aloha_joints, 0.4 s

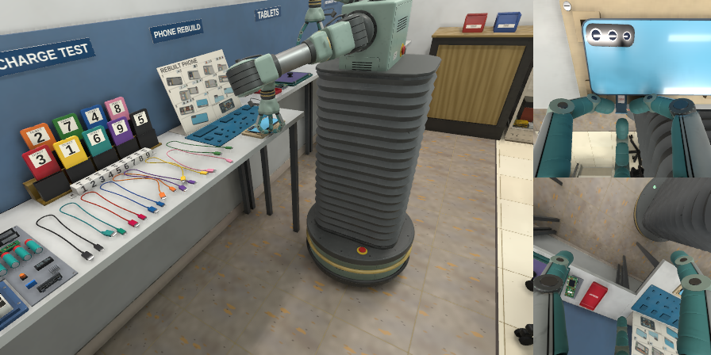R joints 107 54 -81 124 -115 128 117, 377 -246 1083, 0 0 -100, 0 100 0, 142, tips 0 -82 147, 71 41 147, -71 41 147. L joints 71 59 -96 132 -141 97 -14, 341 260 810, -1 0 -100, 50 -86 -1, 24, tips 0 20 132, 17 -10 132, -18 -10 132. Torso joints 351. Base. Camera -293 1200 1310, 49 -68 -54, -84 -54 -8
[1.243, 1.033, -1.667, 2.301, -2.465, 1.693, -0.251, 0.17, 0.000, 0.020, 0.132, 0.017, -0.010, 0.132, -0.018, -0.010, 0.132, 1.870, 0.944, -1.421, 2.160, -2.002, 2.241, 2.038, 1.00, 0.000, -0.082, 0.147, 0.071, 0.041, 0.147, -0.071, 0.041, 0.147, 0.351, 0.000, 0.000, 0.000]

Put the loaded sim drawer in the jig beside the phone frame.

[1.237, 1.042, -1.670, 2.321, -2.491, 1.689, -0.235, 0.17, 0.000, 0.021, 0.133, 0.017, -0.010, 0.132, -0.018, -0.010, 0.132, 1.870, 0.944, -1.421, 2.159, -2.002, 2.241, 2.038, 1.00, 0.000, -0.082, 0.147, 0.071, 0.041, 0.147, -0.071, 0.041, 0.147, 0.351, 0.000, 0.000, 0.000]
